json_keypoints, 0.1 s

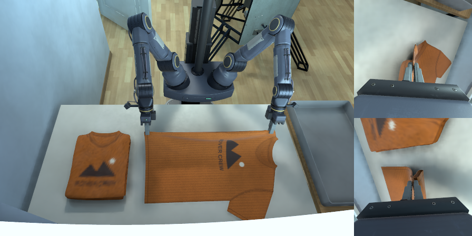R 517 -307 151, 43 0 -91, -91 -1 -43, 5. L 515 321 150, 42 0 -91, 91 0 42, 5. Base. Camera 1074 -209 1132, -54 4 -84, 3 100 3
{"right": {"points": [465.7, -307.5, 259.2, 528.2, -307.3, 155.9, 505.3, -307.5, 145.2]}, "left": {"points": [464.3, 321.4, 258.6, 525.8, 321.0, 154.8, 503.4, 321.0, 144.5]}, "base": [0.0, 0.0, 0.000]}

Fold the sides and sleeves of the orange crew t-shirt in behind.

{"right": {"points": [446.8, -308.2, 237.7, 513.1, -307.5, 136.8, 488.9, -307.6, 124.5]}, "left": {"points": [444.6, 321.5, 237.8, 510.7, 321.0, 136.8, 486.8, 320.9, 124.7]}, "base": [0.1, 0.0, 0.000]}
